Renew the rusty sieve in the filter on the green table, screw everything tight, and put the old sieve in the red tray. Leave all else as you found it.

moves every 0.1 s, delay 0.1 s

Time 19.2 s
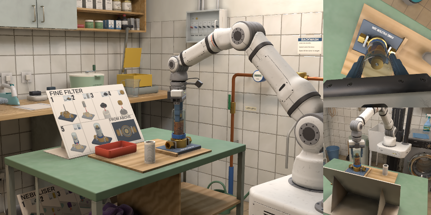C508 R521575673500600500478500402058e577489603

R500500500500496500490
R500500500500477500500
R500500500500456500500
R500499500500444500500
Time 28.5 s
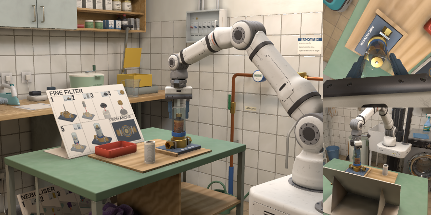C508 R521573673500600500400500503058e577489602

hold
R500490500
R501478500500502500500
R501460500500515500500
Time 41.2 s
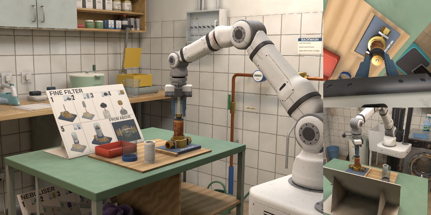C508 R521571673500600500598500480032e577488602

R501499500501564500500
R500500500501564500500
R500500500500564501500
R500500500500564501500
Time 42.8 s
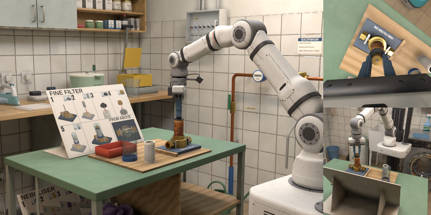C508 R521571673500600500499500400024e578488602

R500500499499435499500
R500500499500436499500
R500500499499436500500
R500500499499436500500
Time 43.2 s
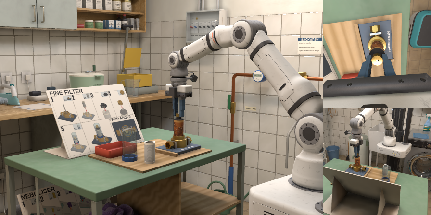C508 R521571673500600500578500437024e577488601

R500500499499436499500
R500500499500436499500
R500500499499436499500
R500500499499435499500
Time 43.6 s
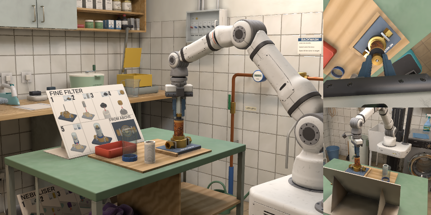C508 R521571673499600500598501520024e578488602

R500500499499435499500
R500500499500436500500
R500500499500436500500
R500500499500436499500
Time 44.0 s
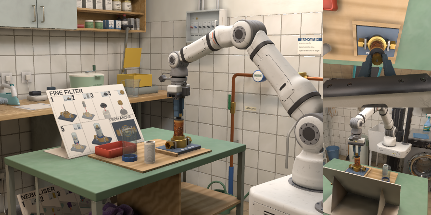C508 R521571673499600500546500589024e578488602

R500500499500436499500
R500500499500436499500
R500500499499436500500
R500500499499436500500
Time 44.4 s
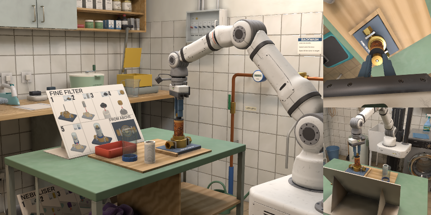C508 R521571673500600500460500592024e577488601

R500500499499436500500
R500500499500436499500
R500500499500436499500
R500500499499449499500
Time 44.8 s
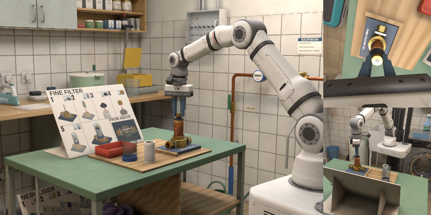C508 R521571673499600500404499527024e578488601

R500500499499472500500
hold
hold
hold
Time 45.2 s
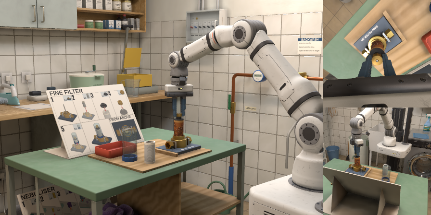C508 R521571673500600500402500481024e578488601

R500500499500501500510
R500500499500501500508
hold
hold
R500499501500513500500
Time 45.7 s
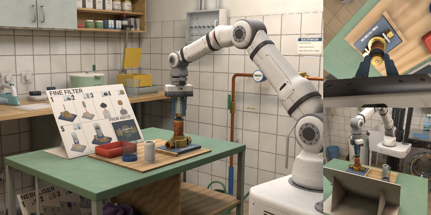C508 R521571672500600500402500481032e577488601

R500499501500537500500
R500500500500556500500
R501500500500563500500
R501500500500564500500
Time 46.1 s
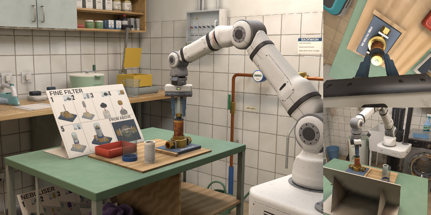C508 R521571672500600500403500523032e577488602

R500499500501564500500
R500500500501564500500
R500499499501564500500
R500500500500564500500
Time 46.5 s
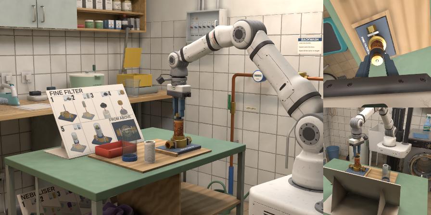C508 R521571672500600500456500590032e577488602

R500500500500564500500
R500500500500564501500
R501499500501564501500
R500499500501564500500
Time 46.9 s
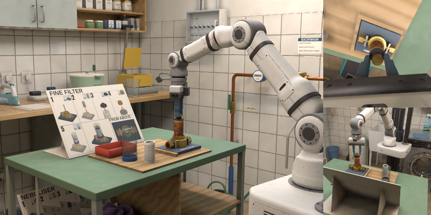C508 R521571672500600500542500591032e577488602

R500500499500564500500
R500501500500564500500
R501500500500564501500
R500499500500564500500
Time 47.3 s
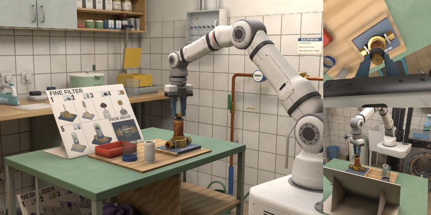C508 R521571672500600500597500524032e577488602

R500499500500564500500
R500500500501564500500
R500500500501564500500
R500499499501564500500
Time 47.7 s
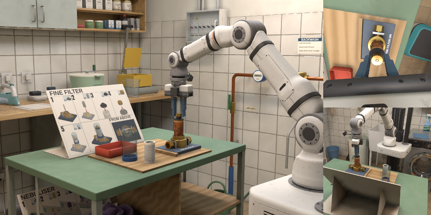C508 R521571673500600500580500440032e577488602

R500500500501564501500
R500500500501564501500
R500500500500564501500
R500500500500551500468
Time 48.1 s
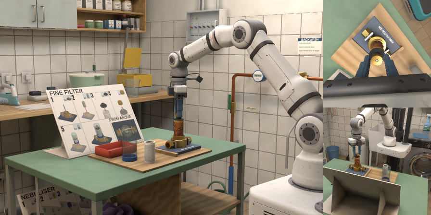C508 R521571672500600500504500400032e578488601

R500500500500527500500
R500499499500508500500
R500499499500501500500
hold
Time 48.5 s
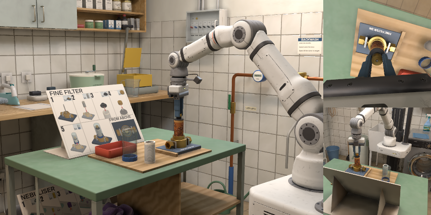C508 R521571673500600500459500409023e577488602

hold
R500499499500486500500
R500499499500463500500
R500499499500444500500
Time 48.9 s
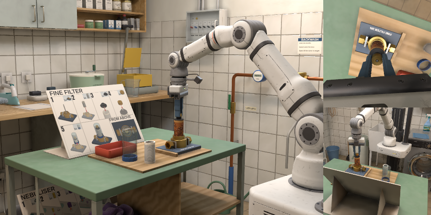C508 R521571673500600500470500405023e577488602

R500499499500437500500
R500499499499436500500
R500499499499436499500
R500499499500436499500
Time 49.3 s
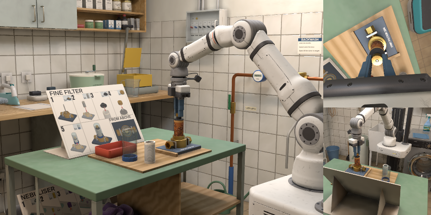C508 R521571673499600500553500415023e578488602

R500499499500436500500
R500499499499436500500
R500499499499436499500
R500499499499436499500
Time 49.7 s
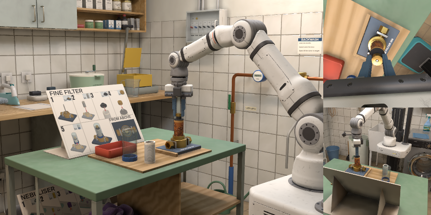C508 R521571673499600500599501487023e578488601

R500499499500436499500
R500499499500436499500
R500499499499436499500
R500499499499436499500
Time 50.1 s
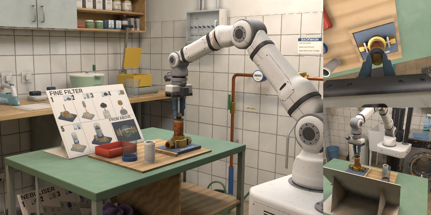C508 R521571673499600500573500569023e578488601

R500499499500435499500
R500499499500435500500
R500499499499436500500
R500499499500436500500
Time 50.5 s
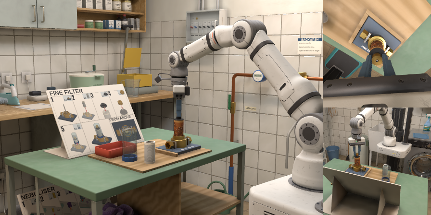C508 R521571673500600500492500600023e578488601

R500499499500436500500
R500499499500436499500
R500499499499436499500
R500499499499436499500
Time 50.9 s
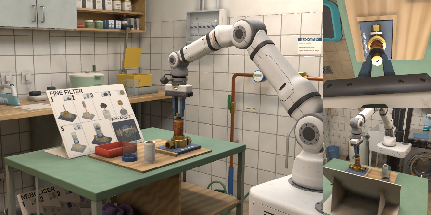C508 R521571673500600500418500557023e578488601

R500499499499436500500
R500499499500449500500
R500499499500473500500
hold
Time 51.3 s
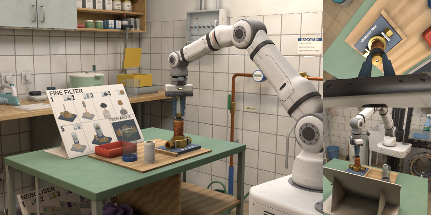C508 R521571673499600500401499484023e578488601

hold
hold
R500499499500500500510
R500499499500500500509
hold
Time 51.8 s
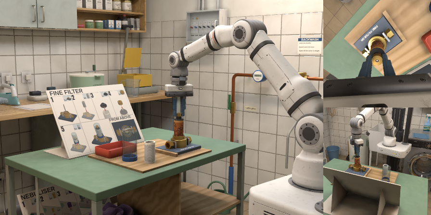C508 R521571673499600500402499481023e578488601

hold
R500500500500513500500
R500500500500537500500
R501500500500556500500
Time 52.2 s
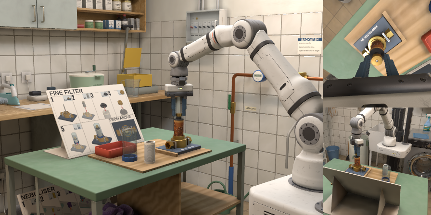C508 R521570672499600500401499486032e578488601

R501500500500563500500
R501500500500564500500
R500500500500564500500
R500500500500564500500
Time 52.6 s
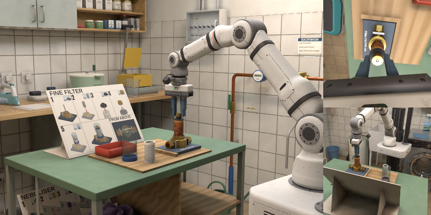C508 R521570672500600500422500563032e578488601

R500500500501564500500
R500499500501564500500
R500499500500564500500
R500500500500564501500
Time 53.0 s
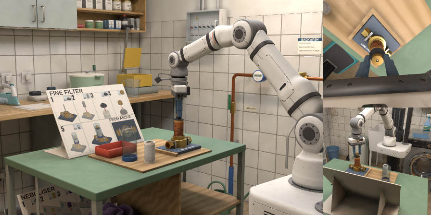C508 R521570672500600500499500600032e577488601

R500500500500564500500
R500499499501564500500
R500500500501564500500
R500500500501564501500
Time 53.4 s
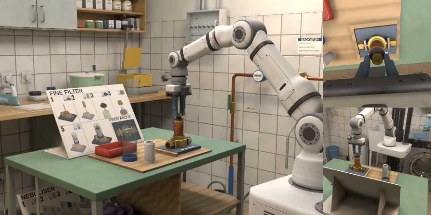C508 R521570672500600500577500564032e577488602

R500500500500564501500
R500499500500564500500
R501500500500564500500
R500500500500564500500
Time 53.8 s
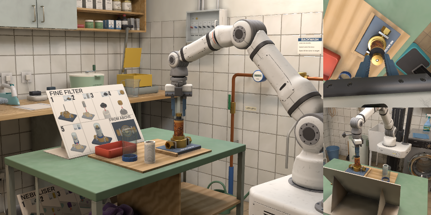C508 R521570672500600500598500480032e577488602

R500500500501564501500
R500499500501564500500
R500499499501564500500
R500500500500564500500
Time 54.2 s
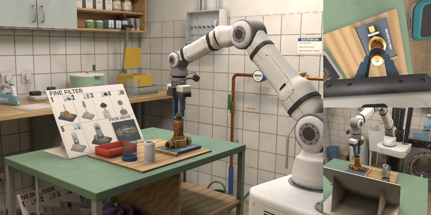C508 R521570672500600500547500412032e577488602

R500500500500564501500
R501500500501551501468
R500499499501527500500
R500499499500508500500
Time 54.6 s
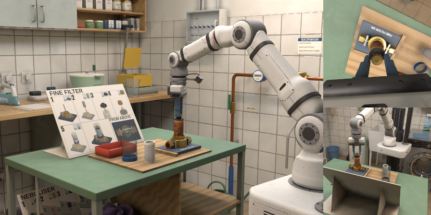C508 R521571673500600500466500406032e578488602

hold
hold
hold
R500500499500487500500
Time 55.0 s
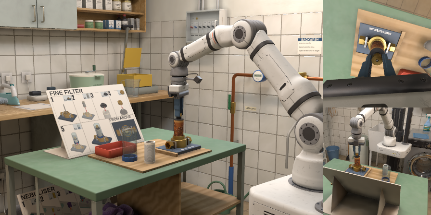C508 R521570673500600500459500409024e578488601

R500500499500463500500
R500500499500444500500
R500500499499437500500
R500500499499436499500
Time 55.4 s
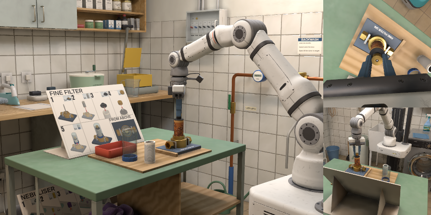C508 R521570673500600500500500400024e578488601

R500500499500435499500
R500500499499435499500
R500500499499436500500
R500500499499436500500
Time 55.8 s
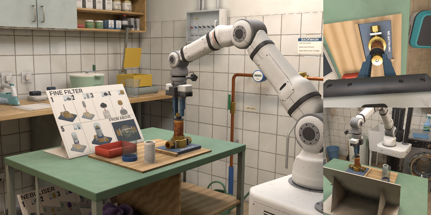C508 R521570673500600500578500437024e578488601

R500500499499436499500
R500500499499436499500
R500500499499436499500
R500500499499436499500
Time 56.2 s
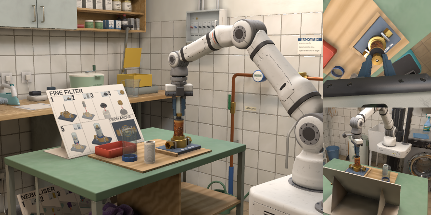C508 R521570673500600500598500521024e578488601

R500500499499436499500
R500500499500436499500
R500500499500436500500
R500500499500436500500
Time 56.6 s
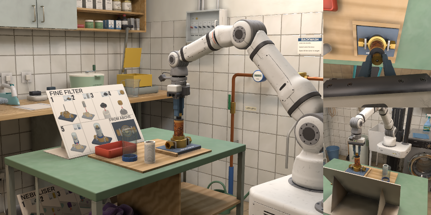C508 R521570673500600500546500589024e577488602

R500500499500436499500
R500500499499436499500
R500500499499436499500
R500500499499436500500
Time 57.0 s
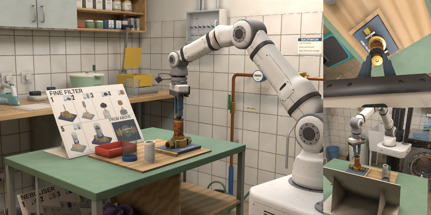C508 R521570673500600500460500592024e577488601

R500500500499436500500
R500500500499436500500
R500500500499436500500
R500500500500449500500
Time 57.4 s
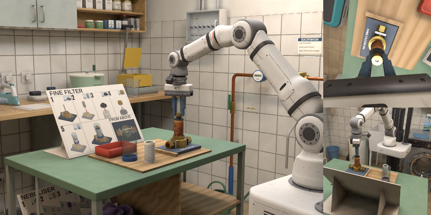C508 R521570672500600500404500527024e577488602

R500500500500472500500
hold
hold
hold
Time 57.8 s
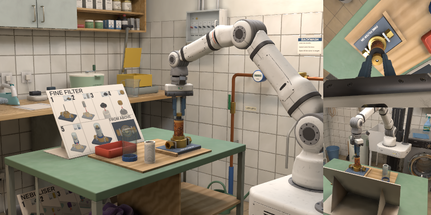C508 R521570672499600500402499481024e578488602

R500500500500500500510
R500500500500500500508
hold
hold
hold
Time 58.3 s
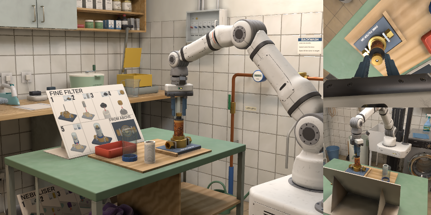C508 R521570672500600500402499481034e578488602

hold
R500500500500514500500
R500500500500537500500
R500500499500556500500
R500500499501563500500
